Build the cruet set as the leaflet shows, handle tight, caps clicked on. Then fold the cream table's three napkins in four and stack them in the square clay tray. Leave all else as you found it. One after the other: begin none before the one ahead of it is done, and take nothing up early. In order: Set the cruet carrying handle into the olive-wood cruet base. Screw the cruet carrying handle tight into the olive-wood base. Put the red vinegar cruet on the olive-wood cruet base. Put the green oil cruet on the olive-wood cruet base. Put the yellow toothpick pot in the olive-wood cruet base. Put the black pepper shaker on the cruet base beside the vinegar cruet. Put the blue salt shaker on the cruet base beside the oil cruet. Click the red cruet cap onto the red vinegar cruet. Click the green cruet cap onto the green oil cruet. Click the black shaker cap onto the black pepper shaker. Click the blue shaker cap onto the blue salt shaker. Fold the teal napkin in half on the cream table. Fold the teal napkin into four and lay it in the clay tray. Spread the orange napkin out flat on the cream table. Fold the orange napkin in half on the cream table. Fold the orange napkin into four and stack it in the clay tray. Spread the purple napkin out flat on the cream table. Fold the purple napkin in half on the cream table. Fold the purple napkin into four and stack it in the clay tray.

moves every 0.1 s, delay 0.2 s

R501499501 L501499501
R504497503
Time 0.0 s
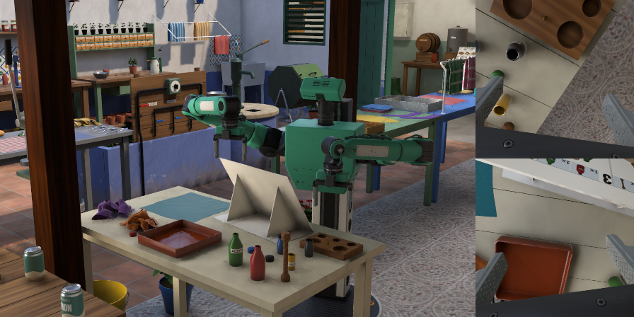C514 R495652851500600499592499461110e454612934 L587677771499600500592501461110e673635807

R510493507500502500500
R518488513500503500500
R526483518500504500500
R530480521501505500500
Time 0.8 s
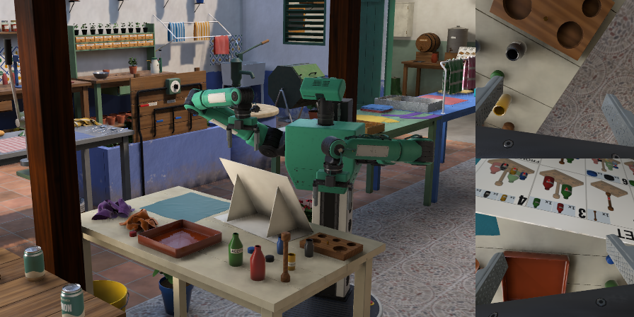C514 R509643862500600500588500453110e457607936 L587677771499600500592500461110e673635807

R533478523501506500500
R533479523501505500500
R534478523501505499500e515480503
R533478523501505499500e516480504
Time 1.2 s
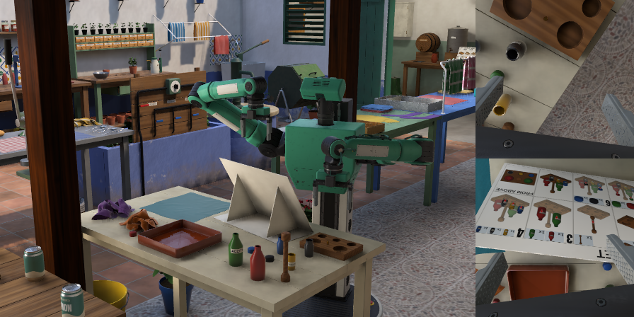C514 R523634871501600501584500446110e461599938 L587677771499600500592500461110e673635807

R533478523501506499500e517480504
R531480522501505500500
R529481520501505500500
R524485516501504499500
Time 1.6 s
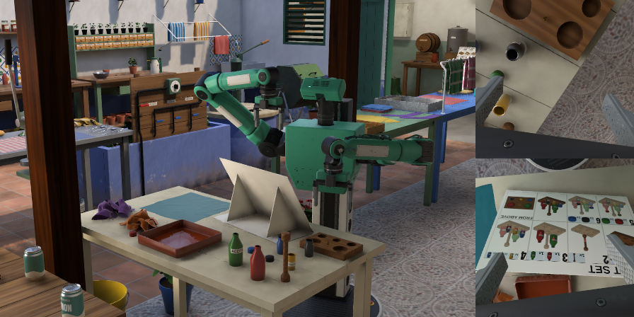C514 R537625881502600502580500440110e468591940 L587677771499600500592501461110e673635807

R517489512
R509494508500501499500
R504497504500501500500
hold
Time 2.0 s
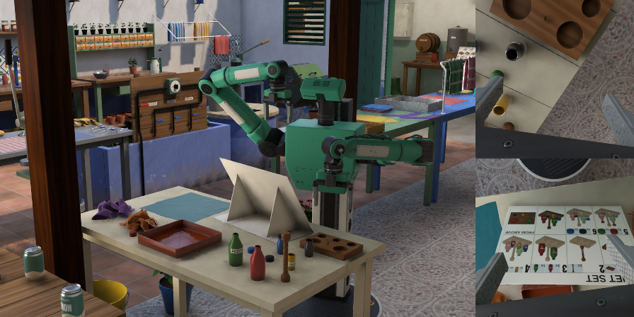C514 R545620886502600503577500436110e473585941 L587677771499600500592501461110e673635807

hold
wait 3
R500499502
hold
hold
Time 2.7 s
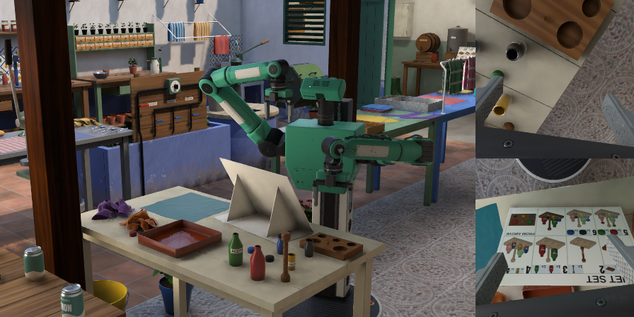C514 R546620887502600503577500436110e474585942 L587677771499600500592501461110e673635807

hold
B503502495
B509508482
B518516464
B527522448
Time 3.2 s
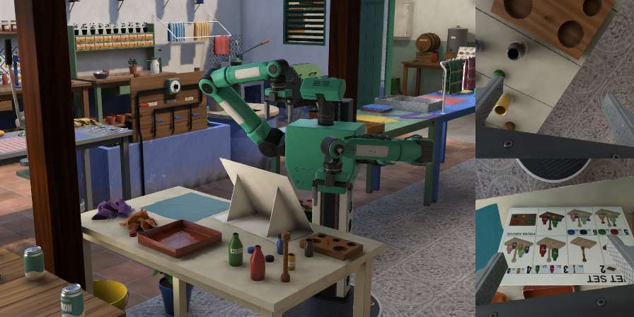C514 R545619887502600503576500435110e474585942 L586677771499600499592501460110e672635806

B533526438
B535528433
B535528433
B532525439
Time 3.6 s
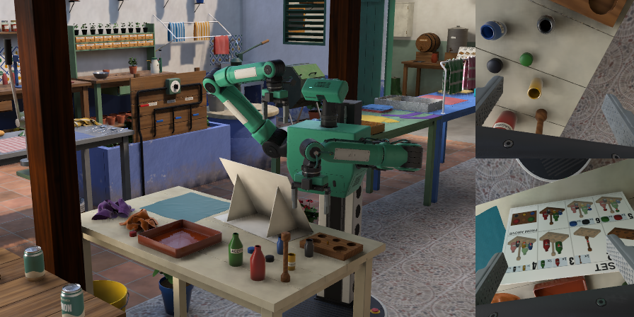C514 R541620882503600503565500424110e478585947 L563677761499600500585501447110e656635786

B525520451
B516514467
B507506485
hold
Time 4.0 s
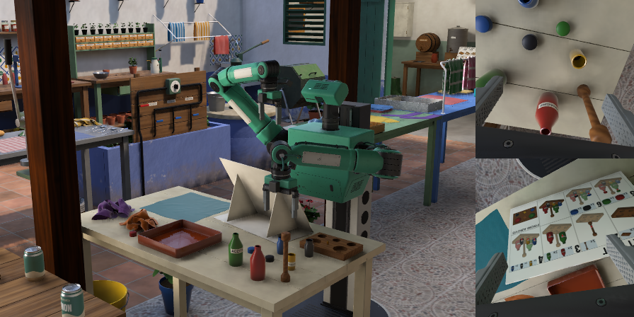C514 R536620878503600502552500415110e485585953 L538678755499600500575501434110e632635764

hold
hold
hold
hold
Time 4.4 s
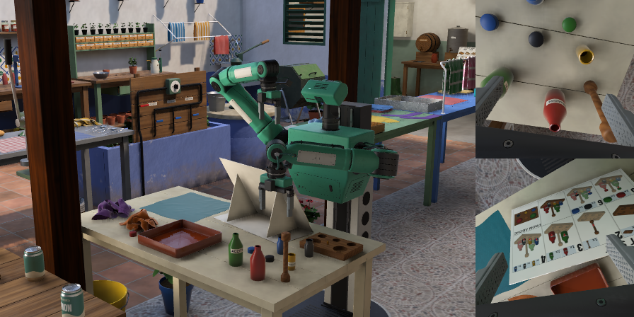C514 R536619879503600502551500414110e486585955 L536677756499600500574500433110e629635761

hold
hold
L502500493500500500495
L503501484500500500486
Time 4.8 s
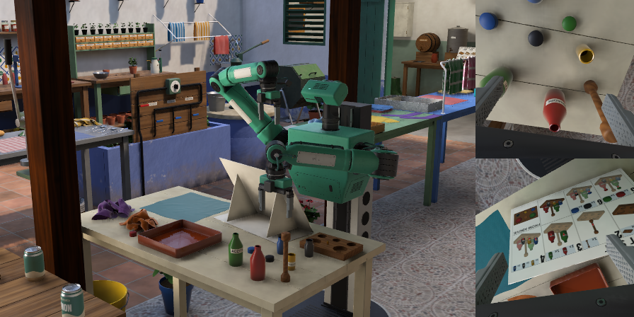C514 R535620879503600502551500414110e486585954 L536677756499600500574501433110e628635761

L505503473
L506503466500500500490
L507504461
L507504460500499500493
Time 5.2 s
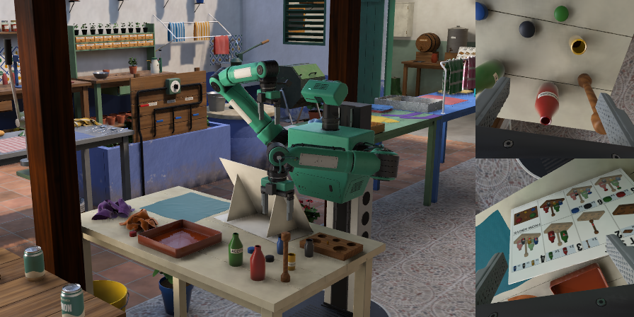C514 R535620879503600502551500414110e486585954 L537678747499600500574501433087e629636760

L507503462
L506502466499500500496e491500501
L504502475
L503501483
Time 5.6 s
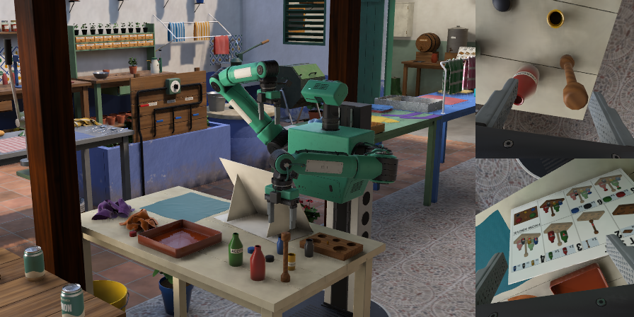C514 R535620879503600502551500414110e486585954 L540680731499600501574501433075e628639760

L502500492
hold
hold
hold
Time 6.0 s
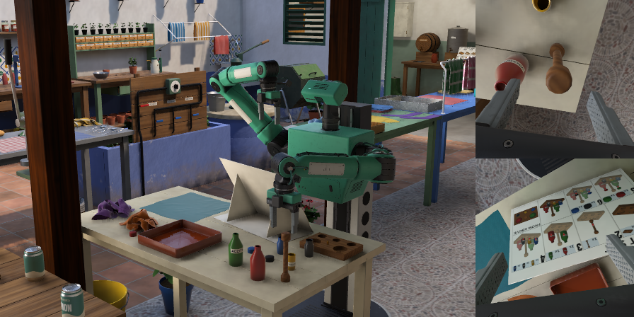C514 R535620879503600502551500414110e486585954 L541681724500600500574500433075e626638760

hold
L501498501
L501498502
hold
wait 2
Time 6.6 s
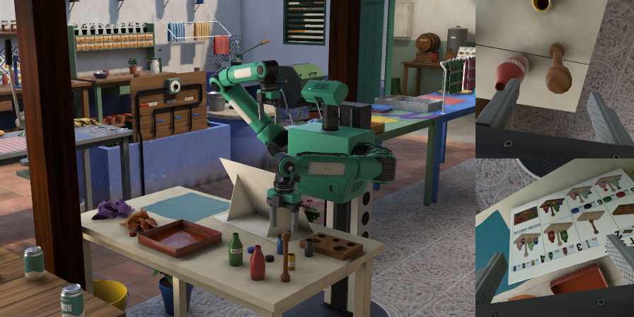C514 R535620879503600502551500414110e486585954 L541681725500600500574500433075e627638760

L501504501500500499496
L501510501500499499487
L502518500
L503522500500500500491
L503523500
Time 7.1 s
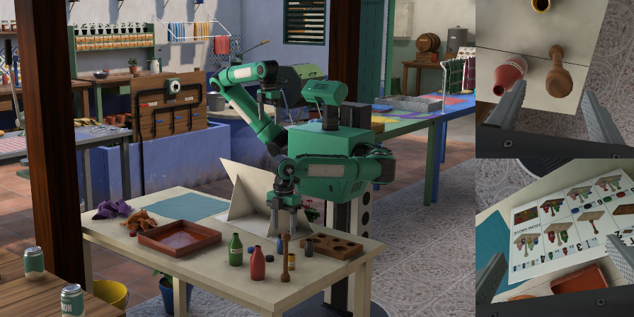C514 R535620879503600502551500414110e486585954 L541684725500600500575500434062e626639760

L502522501500500500497
L502517501
L502511501
L501505501
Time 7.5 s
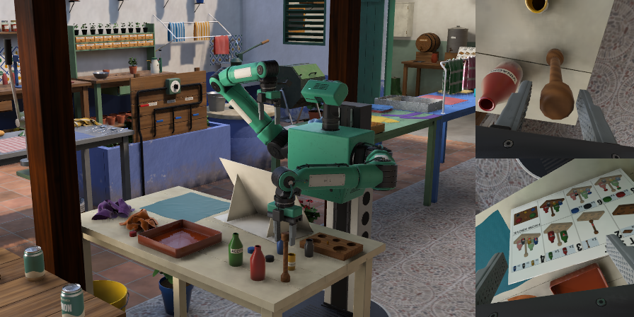C514 R535620879503600502551500414110e486585954 L542693724501600500575500433050e628644759

hold
hold
hold
L501498501500500500460
L501498501500500500460e498497501
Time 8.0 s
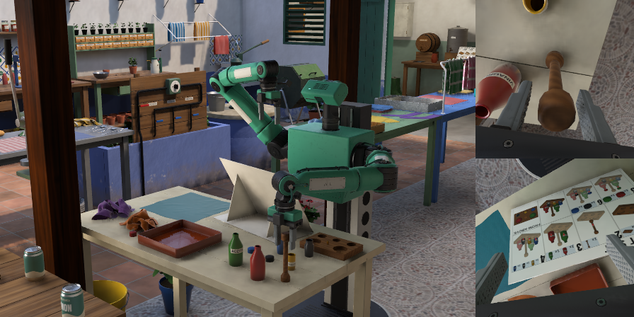C514 R535620879503600502551500414110e486585954 L542696724501600500575500433050e628646759

L501499501500500500460
L501499501500500500490
L500499501500500500490
L500499501500500500490
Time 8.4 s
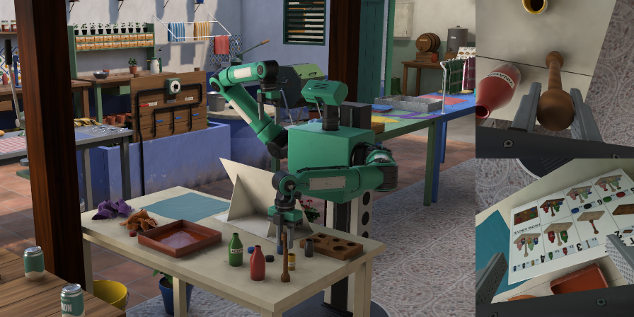C514 R535620879503600502551500414110e486585954 L542696724501600500575500434031e629645759

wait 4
L501490501
L501480501
L500468501
L501461502
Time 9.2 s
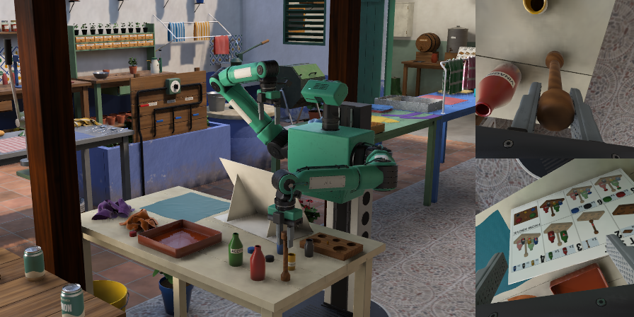C514 R535620878503600502551500414110e486585954 L542693724501600500575500433031e628645759

L504455506e498480504
L509457513e505479503
L517469524e519486500
L524482533e529495497
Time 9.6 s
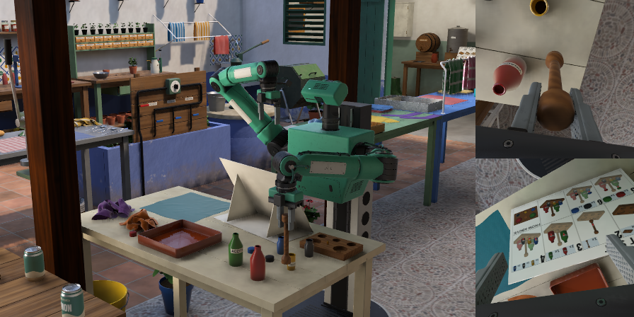C514 R535620879503600502551500414110e486585954 L543677726501600500575500433031e628638760

L529492537e536498497
L529497539
L528500541
L528500541
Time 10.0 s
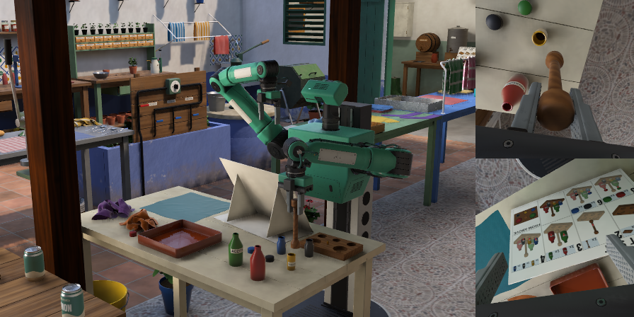C514 R535620879503600502551500414110e486585954 L553671739500600499575499433031e640634760

L529500540
L529499540e528500502
L529499540e526499503
L528499540e524500503
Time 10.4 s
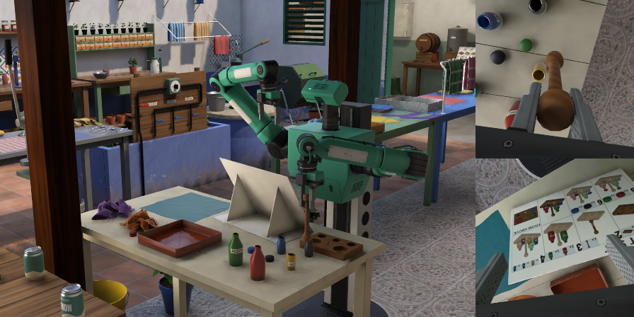C514 R535620879503600502551500414110e486585954 L564671755500600499575499433031e653635760

L528500541e523502503
L528500541e522503503
L529500540e521502504
L528501539e519501504
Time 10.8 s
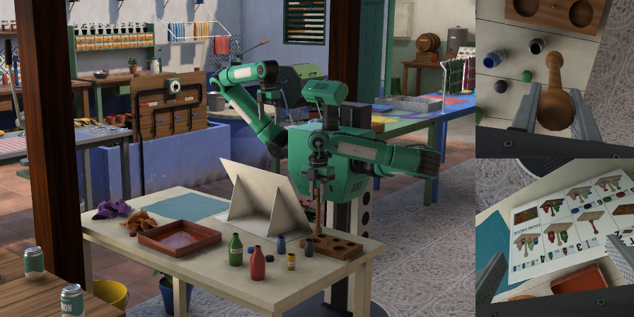C514 R535620879503600502551500414110e486585954 L575671772500600499575499433031e664635761

L524507534e516504503
L519513528e512506502
L511517516e508506501
L504515507
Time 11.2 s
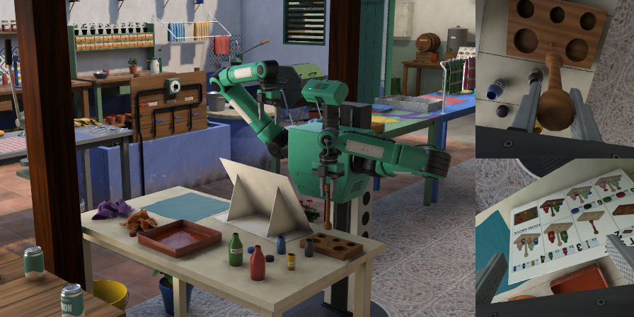C514 R536620879503600502551500414110e486585954 L586673787500600499575499433031e673636763

L500509502
hold
hold
L501499501
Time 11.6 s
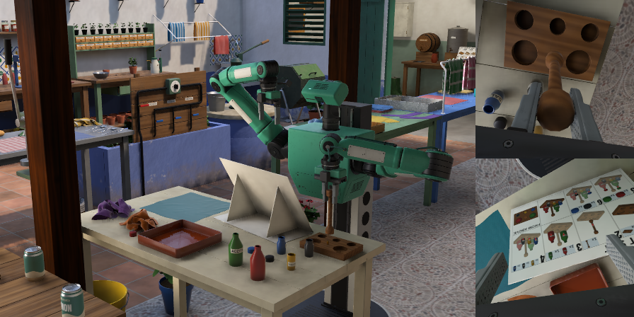C514 R535620878503600502551500414110e486585954 L587678789501600500575500433031e675638763

hold
L500501501
L499503501
L498504501
L499503501
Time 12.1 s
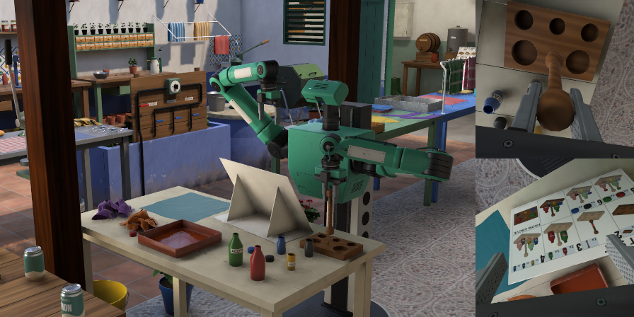C514 R535620879503600502551500414110e486585954 L587679789501600500575500433031e675638763

L499503501
L499503501
L499503501
L499503501
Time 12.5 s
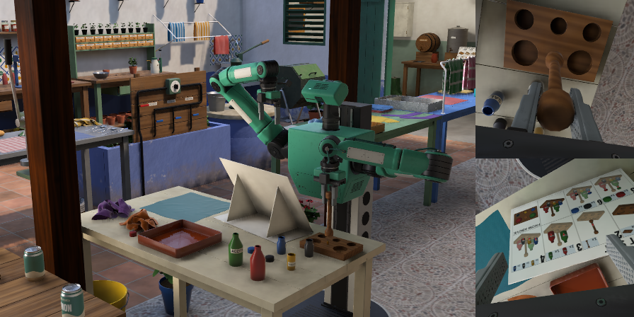C514 R535620878503600502551500414110e486585954 L587681789501600500575500433031e675639763

L499504501
L499504501
L499503501
L500503501
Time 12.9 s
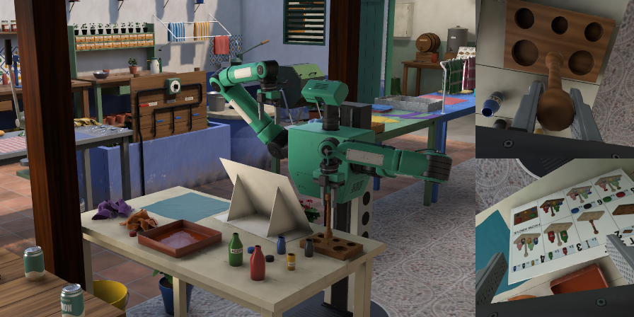C514 R535620879503600502551500414110e486585954 L586682789501600500575500433031e674639763

L500503501
L500504501
L500504501
L501503501
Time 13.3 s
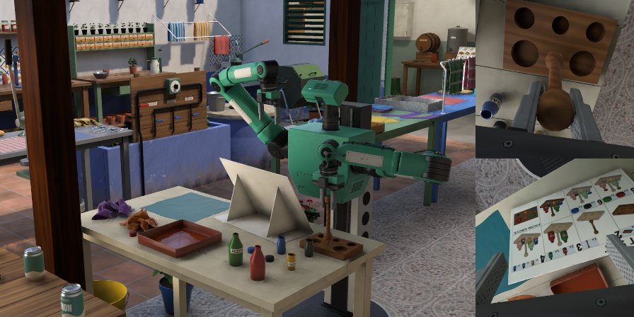C514 R535620879503600502551500414110e486585954 L586684789501600500575500433031e674640762

L501503501
L500503501
L500499501
hold
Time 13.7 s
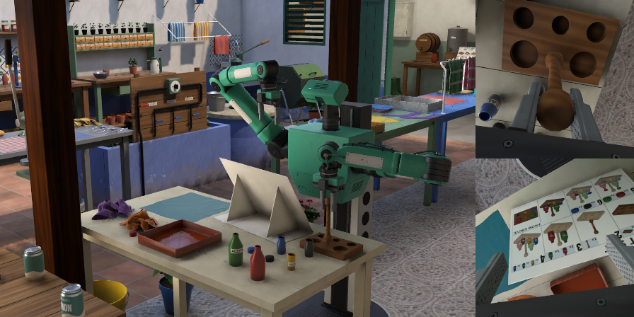C514 R535620879503600502551500414110e486585954 L586686789501600500575500434031e674641762

hold
hold
hold
hold
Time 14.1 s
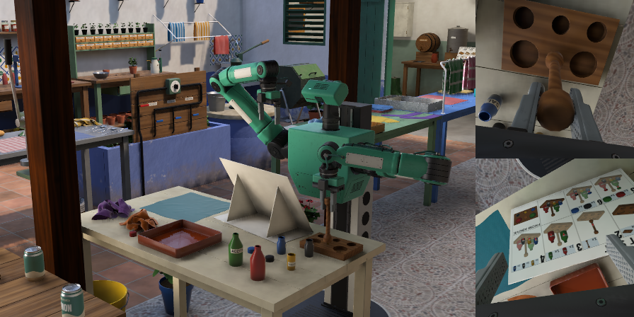C514 R535620878503600502551500414110e486585954 L586686789501600500575500433031e674641762

hold
L500500501
L500501501
L500502501
L500502502
L500501502
L500501501
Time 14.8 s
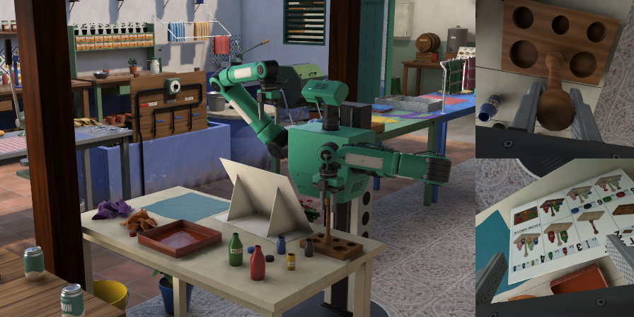C514 R535620879503600502551500414110e486585954 L586687789501600500575499434031e674641762

L500502501
L501502501
L501502502
L500502501
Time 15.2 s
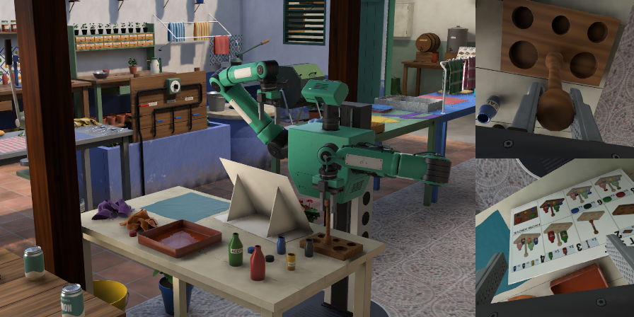C514 R535620879503600502551500414110e486585954 L586688789501600500575499433031e674641762

L500502501
L500502502
hold
L501502502
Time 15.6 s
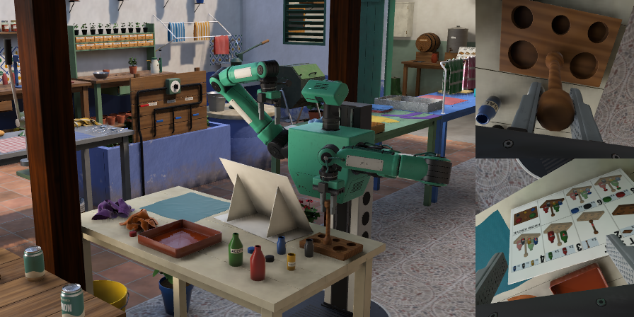C514 R536619878503600502551500414110e486585954 L586688789500600500575500433031e674642762

hold
hold
L501502501500501500500
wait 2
L500502502
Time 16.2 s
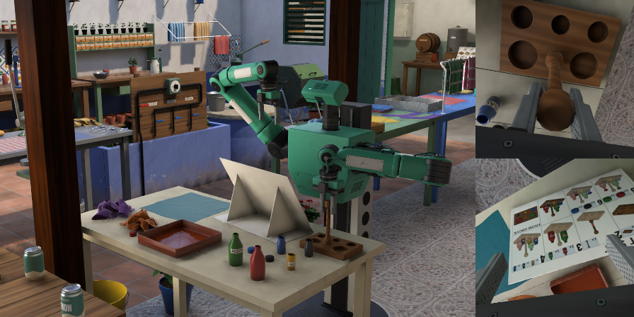C514 R535620879503600502551500414110e486585954 L586688789500600500574500433031e674642762

hold
L501502502
L502502502
L502502501
L501502501
L500502500
L500502501
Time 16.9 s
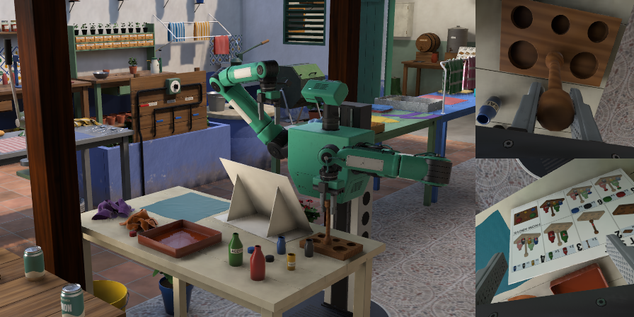C514 R535620879503600502551500414110e486585954 L586688789500600500574500433031e675642762

hold
L500502501
L499502501
L499502502
L500502503
hold
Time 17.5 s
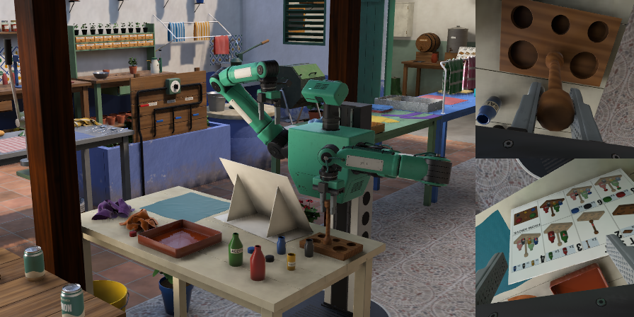C514 R535620879503600502551500414110e486585954 L586688789500600500574500433031e674642762

L500502504
hold
L502502504
hold
